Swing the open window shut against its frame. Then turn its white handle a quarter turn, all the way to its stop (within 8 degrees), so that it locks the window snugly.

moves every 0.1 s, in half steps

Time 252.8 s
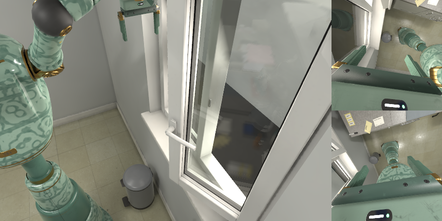C542 R376594339499600500410499456110e306554325 L477583446500600500410500457110e429546396

L498500500500500500460
L494504494504500496460
L486512484508498490471
R498498500 L478524470514494482500
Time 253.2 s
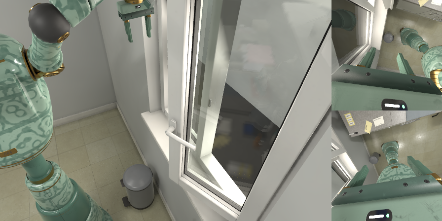C542 R376594339499600500410499456110e306554325 L476585445504600503410505456061e428548391

L471536454518492476500
L471544444522492474500
L473548440524492472500
L481550438524492472500
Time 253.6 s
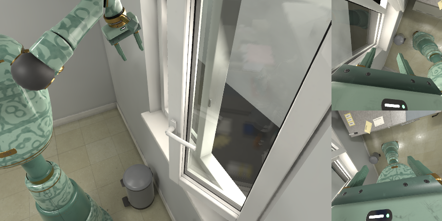C542 R375594339499600500410499456110e306554325 L470595432525594521418533454061e419569370

L487552436522492472500
L493554432522492474500e443664453
L497556428522492474500e452686479
L503560426522492472500e450688505
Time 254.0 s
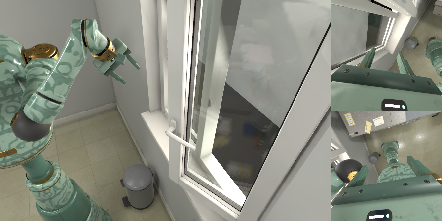C542 R376594339499600500410499456110e306554325 L468607417543582539430557457061e407605360

L509560424522492472500e448672527
L513560422522494474500
L519562422522494474500
L523562422520492476500
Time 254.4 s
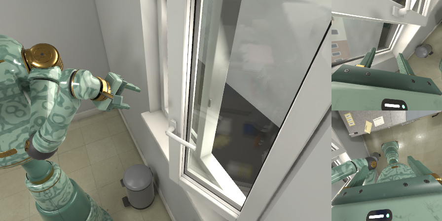C542 R375594339499600500410499456110e306554325 L471621400555564553446576465061e397639368

L529560422520492476500
L533558424520494476500
L537558426520494474500
L541558427520492474500
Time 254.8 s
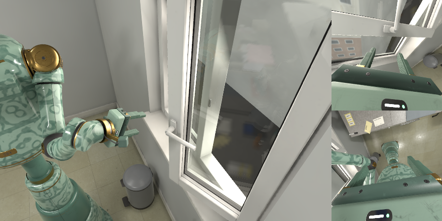C542 R376594339499600500410499456110e306554325 L478634384562544564463589474061e399655381

L547556429520492474500
L553554433520494474500
L559552437520494474500
L567544451522492472500
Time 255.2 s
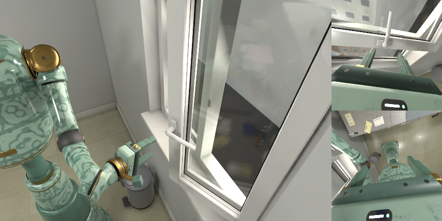C542 R376594339500600500410500456110e306554325 L489646369565521573483598487061e410655385

L572534471522492472500
L564516497518494476500
L548498521514496482500
L528490526508498488500
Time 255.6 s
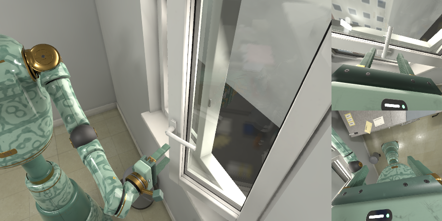C542 R376594339499600500410499456110e306554325 L500649369563501577499600500061e424648385

hold
hold
hold
hold
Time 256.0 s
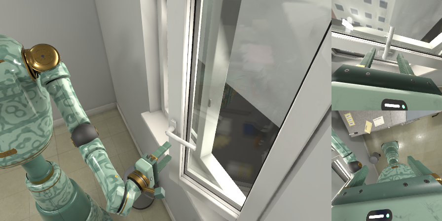C542 R375594339499600500410499456110e306554325 L501649369564500577500600500061e425649386

hold
hold
L500498502
L500498502
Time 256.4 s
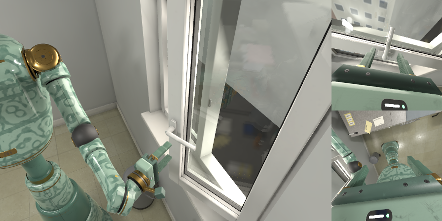C542 R376594339499600500410499456110e306554325 L501649370564500577500600500061e425649386

R498500500
hold
hold
L520500508500500500489
L544500513
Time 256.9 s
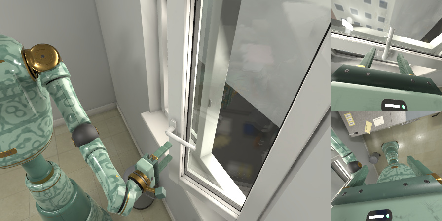C542 R375594339499600500410499456110e306554325 L503649370564500577500600500056e426648387

L564500523
L572502531
L562502533
L544500529
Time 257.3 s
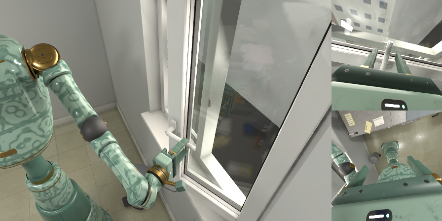C542 R376594339499600500410499456110e306554325 L515649375563500577500600500050e435641388

L528498524500500500500
L516498518
hold
L502500502
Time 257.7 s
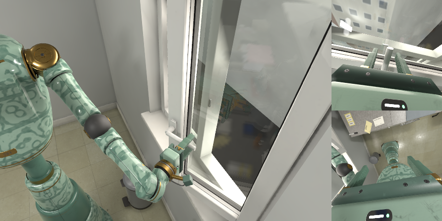C542 R375594339499600500410499456110e306554325 L521650379563500578500600500050e438640390

hold
hold
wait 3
L498500502
hold
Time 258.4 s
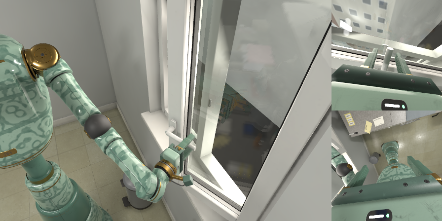C542 R376594339499600500410499456110e306554325 L521650379563500577500600500050e438640390

L498498500
hold
hold
L498500502500500500460
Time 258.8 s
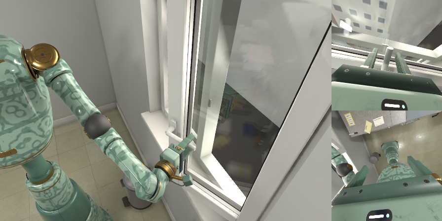C542 R376594339499600500410499456110e306554325 L521650379563500577500600500050e438640390

L500500502500500500460
L500498500500500500460
L500496500500500500484
hold
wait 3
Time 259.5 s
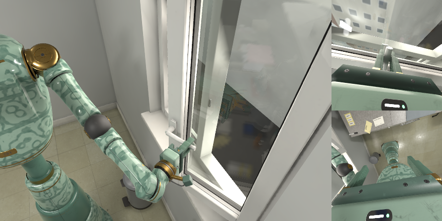C542 R376594339499600500410499456110e306554325 L521650379563500577500600500017e438640390

L510498514500508500500
L524498532500516500500
L543500551500526500500
L557500563502532500500
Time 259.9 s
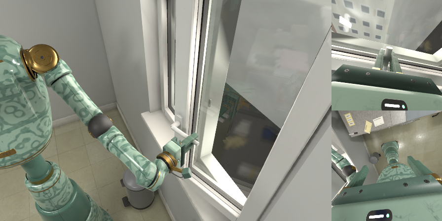C542 R375594339500600500410500456110e306554325 L526650386574501568499600499017e437649399

L569498567502534500500
L569498561502530500500
L559498547502524500500
L544498533502520500500
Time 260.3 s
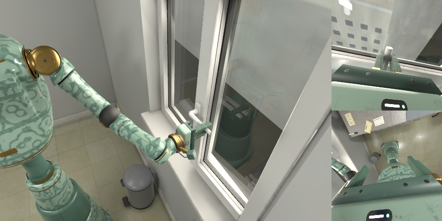C542 R376594340499600500410499456110e306554325 L540650398587501549500600499017e440656419

L532498522502514500500
L524498516502510500500
L520498512502506500500
L516498508
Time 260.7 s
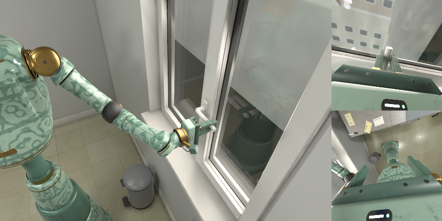C542 R375594339500600500410500456110e306554325 L545650401590500543500600499017e442656426

L514498506
hold
hold
L512510506510500504500
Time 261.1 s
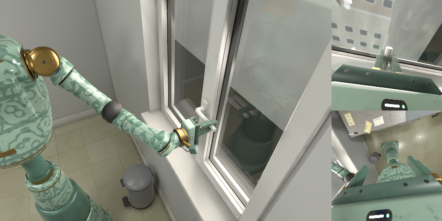C542 R375594339500600500410500456110e306554325 L545650401590500543500600500017e442656426

L512522508520500508500
L510540512532500516500
L508560516538498522500
L504570522540498525500
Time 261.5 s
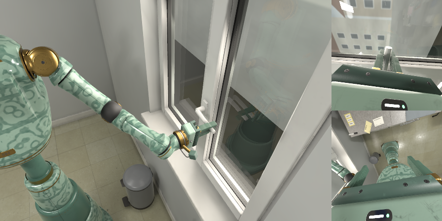C542 R374594338500600500410500456110e306554325 L545654401591497542493598521017e442656426

L502570528538498525500
L500562532536496524500
L498558536536496524500
L497554540536494524500
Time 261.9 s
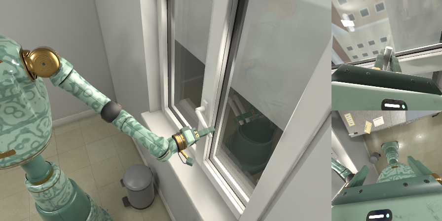C542 R375594338500600500410500456110e306554325 L544661404591498541482587546017e440658429

L495552544536494524500
L493548546536494524500
L493544550534494522500
L491540552534494522500
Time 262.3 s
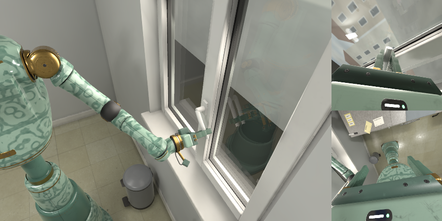C542 R375594337500600500410500456110e306554325 L542667408591498540471568567017e438660433

L489538554534492520500e492506530
L487534556536492520500e492504532
L485530558536494520500
L483526558534494520500
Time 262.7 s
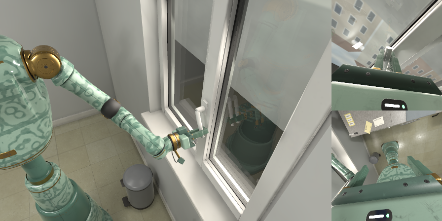C542 R376594337499600500410500456110e306554325 L539671413592499540464544582017e436662439

L483520556534494520500
L481516558536492518500
L479512560536494518500
L479508560536494518500
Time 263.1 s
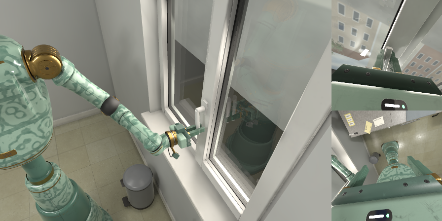C542 R376595337499600500410500456110e306554325 L536673419592500540460516590017e434663446

L479504558534494516500
L481500554528494514500
L485498548522494510500
L489498540512494504500
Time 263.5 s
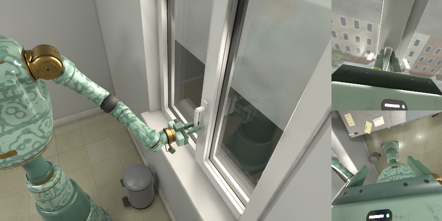C542 R377595337499600500410499456110e306554325 L535673422592501540460497592017e432663451

hold
hold
hold
L492498522500494498540
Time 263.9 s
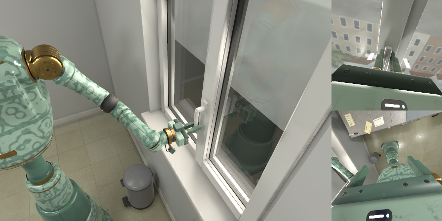C542 R376595337499600500410499456110e306554325 L535673422591500541459497591017e432663451

L496498506494494496540
L492498500496496498540e506498484
L488500488500498500522
L478500474
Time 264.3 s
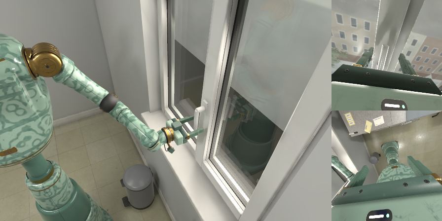C542 R375594340500600500410499456110e306554325 L532673423590500543457501590072e432663449

L462502466
L442502469
L428500473500500500500
L426498475
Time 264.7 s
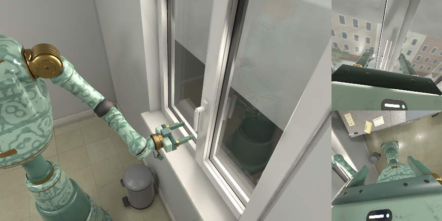C542 R375594339499600500410499456110e306554324 L520673415590500543457500590072e425668447

L432498479
L448500479
L466500482
L484500490
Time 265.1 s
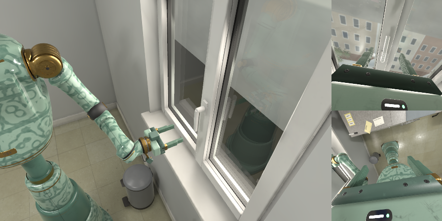C542 R376594339499600500410499456110e306554325 L510673411590500543457500590072e417672445

Le504500500
hold
hold
hold
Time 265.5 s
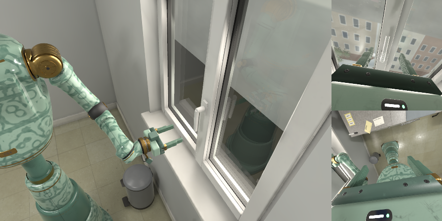C542 R376594339499600500410499456110e306554325 L510673411590500543457500590072e418672446

hold
hold
L500500498
hold
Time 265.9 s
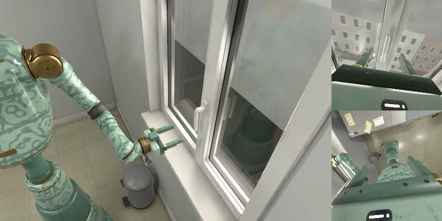C542 R376594339499600500410499456110e306554325 L510673411590500543457500590072e418672445

hold
hold
hold
hold
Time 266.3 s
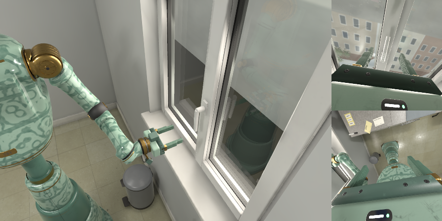C542 R376594339499600500410499456110e306554325 L510673410590500543457500590072e418672445

hold
hold
hold
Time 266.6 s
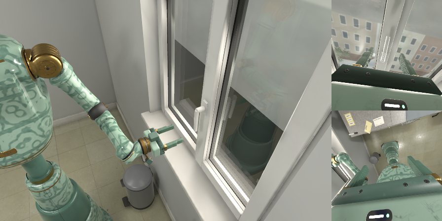C542 R376594339499600500410499456110e306554325 L510673411590500543457500590072e418672445

hold
hold
hold
hold
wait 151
done
